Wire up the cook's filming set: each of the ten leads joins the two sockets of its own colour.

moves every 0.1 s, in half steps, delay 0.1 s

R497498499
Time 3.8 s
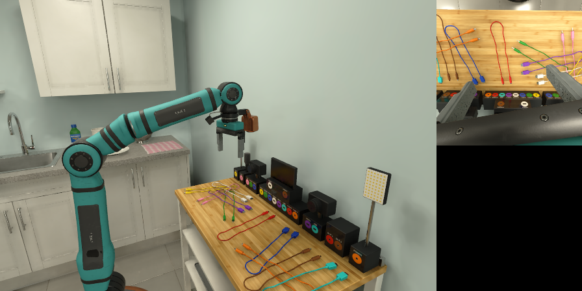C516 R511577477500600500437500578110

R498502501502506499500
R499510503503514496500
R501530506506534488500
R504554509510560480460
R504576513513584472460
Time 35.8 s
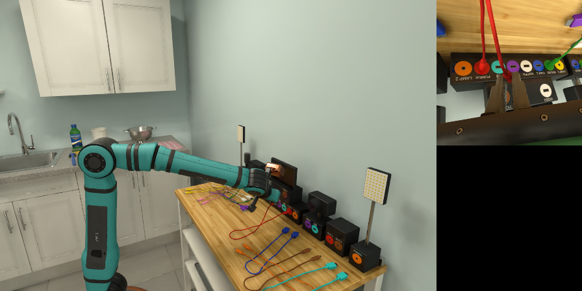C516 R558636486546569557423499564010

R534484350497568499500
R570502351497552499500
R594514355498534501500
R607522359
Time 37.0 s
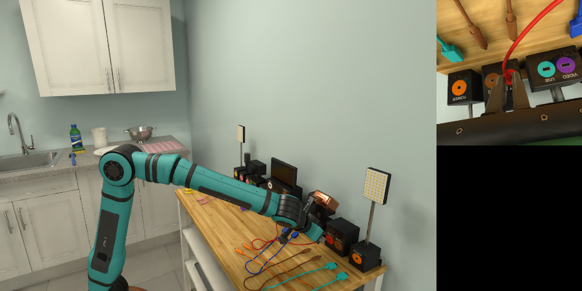C516 R591646435565569531457499590010

R504504503
hold
hold
hold
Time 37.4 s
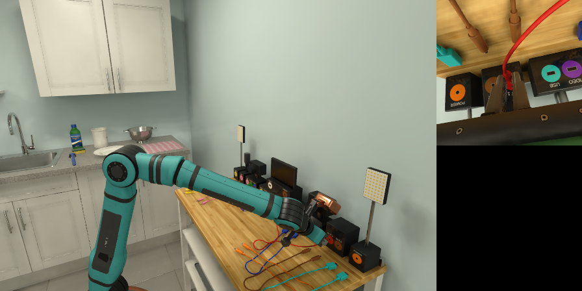C516 R592648435565569531457500590010

R499496503498500501500
R504496505
R508496507
R512498507
R515496508
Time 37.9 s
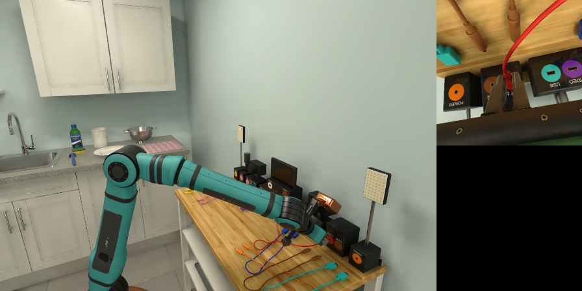C516 R593648435565570531457500590010

R516496510
R517496512
R516496510
R513496509
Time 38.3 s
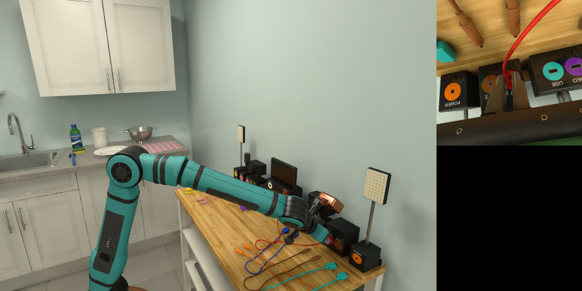C516 R596648436565570530458500591010

hold
hold
R501496502
R496496500
R493496499
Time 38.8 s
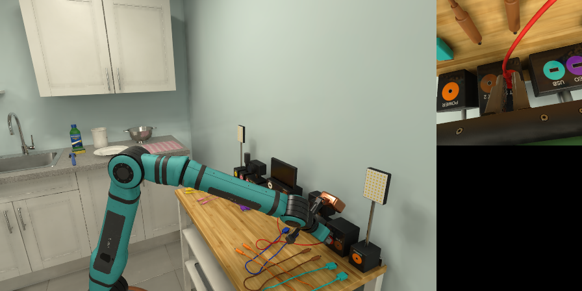C516 R597648437564570530458500591010

hold
hold
R494496501500500500500
hold
